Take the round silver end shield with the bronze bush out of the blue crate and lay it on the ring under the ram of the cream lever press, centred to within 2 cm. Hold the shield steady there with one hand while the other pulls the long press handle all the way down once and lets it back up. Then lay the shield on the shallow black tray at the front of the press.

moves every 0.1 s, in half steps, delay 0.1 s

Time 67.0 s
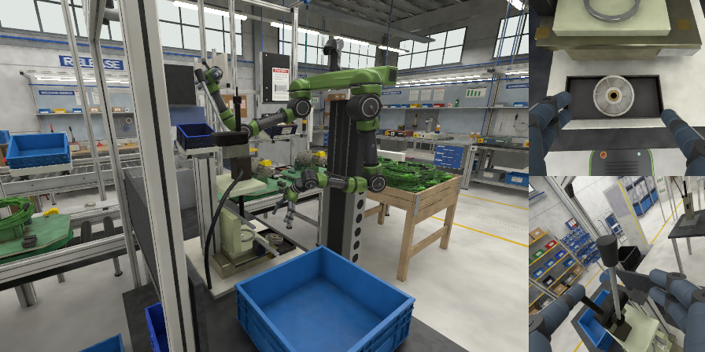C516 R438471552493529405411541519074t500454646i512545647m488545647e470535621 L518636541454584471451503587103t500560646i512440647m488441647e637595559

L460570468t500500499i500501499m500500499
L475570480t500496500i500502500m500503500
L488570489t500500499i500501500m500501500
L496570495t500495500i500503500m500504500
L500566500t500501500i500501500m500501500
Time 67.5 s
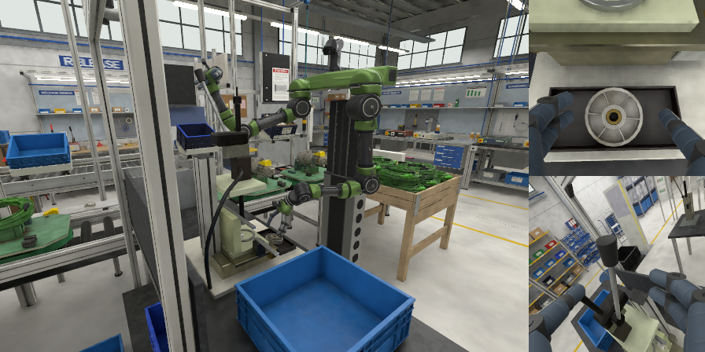C516 R438470552493529405411541519074t500454646i512545647m488545647e470535621 L512650537453583471451503587098t500558645i512442647m488443647e631596558

L503556500
L501536502t500502500
hold
L502506499
Lt500496500i500504500m500504500
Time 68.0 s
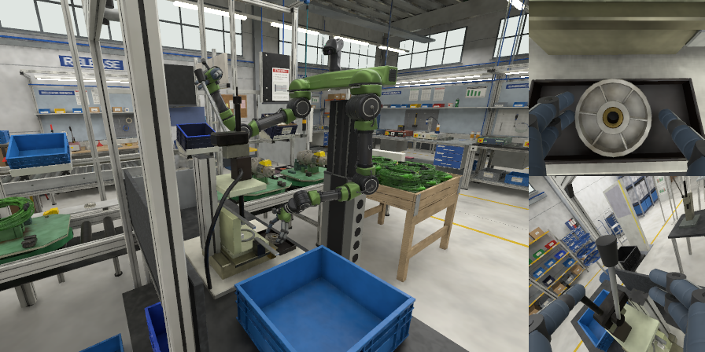C516 R438471552493529405411541519074t500454646i512545647m488545647e470535621 L512657537453583471451503587098t500558646i512443647m488444647e630596558

Lt500488500i500511500m500512500
Lt500488500i500511500
Lt500488500i500511500m500499500
Lt500499500i500499500m500501500
Lt500499500i500499500m500502500
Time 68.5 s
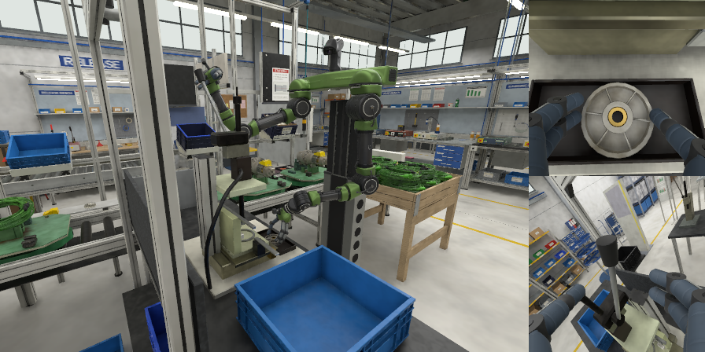C516 R438471552493529405411541519074t500454646i512545647m488545647e470535621 L512658537453583471451503587077t500546646i512454647m488450647e630596558

Lt500494500i500505500m500510500
Lt500492500m500510500
Lt500495500i500505500m500507500
Lt500495500i500504500m500508500
Lt500494499i500504499m500509499
hold
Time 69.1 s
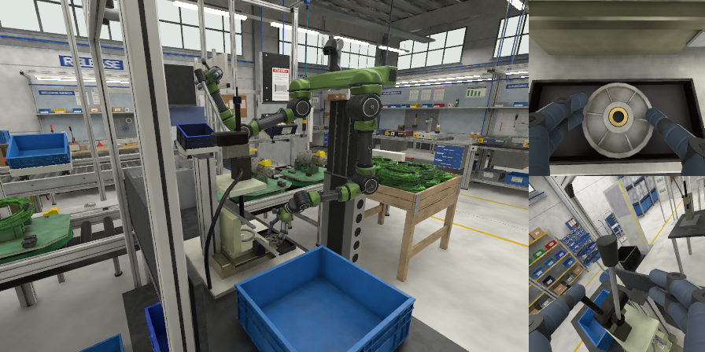C516 R438471552493529405411541519074t500454646i512545647m488545647e470535621 L512657536453583471451503587068t500542646i512460647m488454647e630596558

Lt500493499i500503499m500510499
Lt500492499i500503500m500510500
L505498503t500493500i500501501
Lt500495500i500499501m500508500
L505500503503500497500t500496500m500507500
L504502502505500493500t500498500i500498500
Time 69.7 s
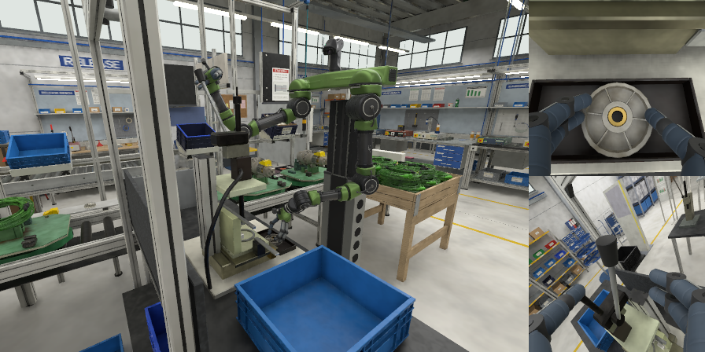C516 R438471552493529405411541519074t500454646i512545647m488545647e470535621 L512657537453583470451504587066t500542645i512463647m488455646e630596558

L502506499508500488500i500498500m500506500
L500508497511500485500t500499500i500498500m500505500
L500510497513500484500i500498500
L500512497513500484500
L499514498511500485500t500499500
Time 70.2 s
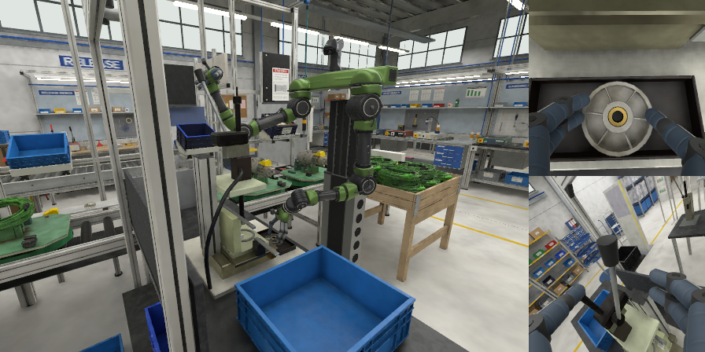C516 R439470552493529405411541519074t500454646i512545647m488545647e470535621 L512658537461589476452503588067t500542645i512460647m488455646e625596557

L499514498510500487500
Li500499500
L502514499
hold
Lm500506501
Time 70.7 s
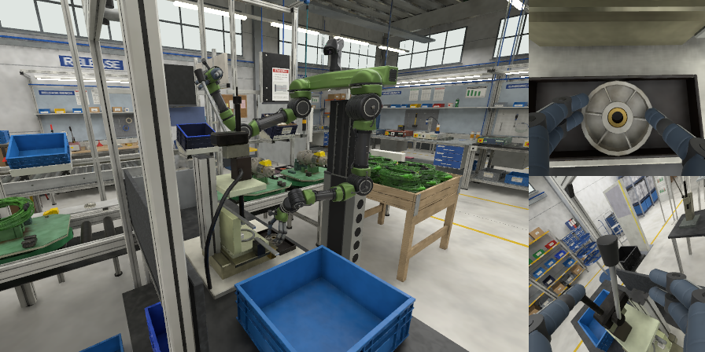C516 R439470552493529405411541519074t500454646i512545647m488545647e470535621 L512658536466592480452502588068t500542645i512460647m488454646e622597556

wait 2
L503500500m500504500
L504484499t500501500m500501500
L506462500t500502500i500498500m500499500
L508440503t500503500i500497500m500497500
L519418513t500509500i500491500m500492500
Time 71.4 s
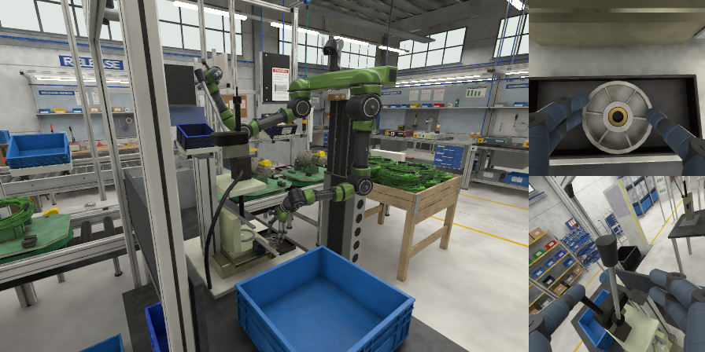C516 R438471552493529405411541519074t500454646i512545647m488545647e470535621 L512655536466592480452502588070t500543645i512459647m488452646e622597556

L534406521498500501500t500517500i500483500m500485500
R507498502 L547400531498500504500t500519500i500481500m500484500
L554400535497500505500m500491500
L555408537497500505500m500498500
L553418534t500502500m500501500
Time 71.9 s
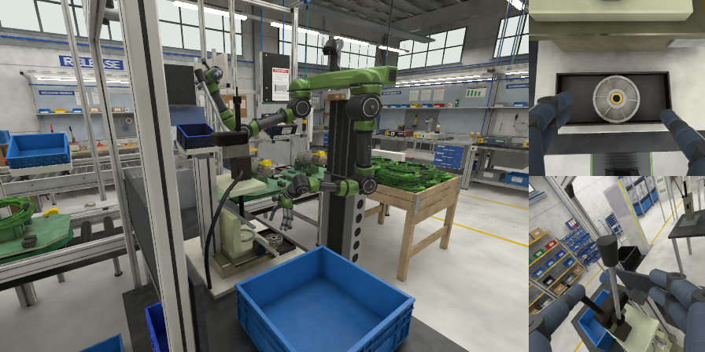C516 R438470552493529405411541519074t500454646i512545647m488545647e470535621 L519637541464591479452502588108t500563645i512439647m488436647e632596558

L546432529497500503500
L535444523
L523464515
L515480508
hold
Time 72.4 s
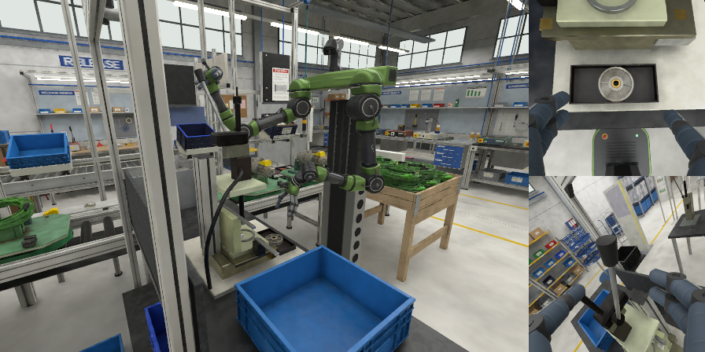C516 R438471552493529405411541519074t500454646i512545647m488545647e470535621 L526625546463590477452503588110t500564645i512438647m488437647e638594559

hold
hold
hold
hold
hold
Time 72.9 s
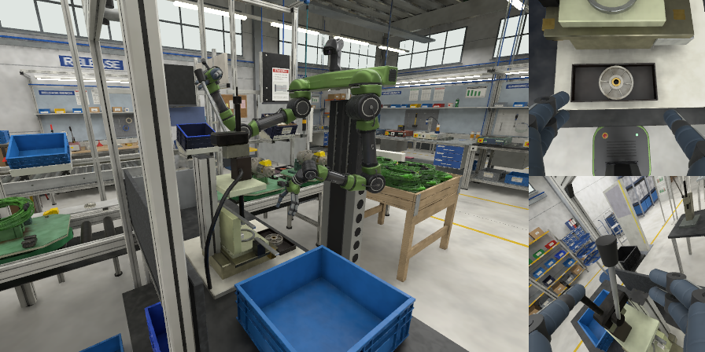C516 R438471552493529405411541519074t500454646i512545647m488545647e470535621 L526625546463590477452503588110t500564645i512438647m488437647e638594559

hold
hold
hold
hold
hold
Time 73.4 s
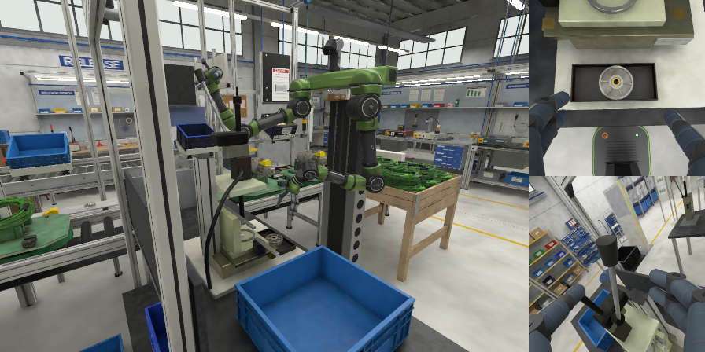C516 R438471552493529405411541519074t500454646i512545647m488545647e470535621 L526625546463590477452503588110t500564645i512438647m488437647e638594559

done
